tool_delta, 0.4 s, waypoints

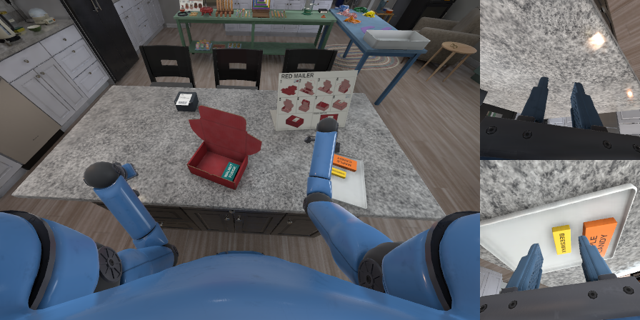R 443 656 458, 40 91 -10, 36 -6 93, 53. L -459 580 325, -32 84 45, -82 0 -57, 34. Base. Head 0 55. Camera 1758, 0 82 57, 100 0 0

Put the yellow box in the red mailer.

R477512511511500506500 L500501500 B500500500
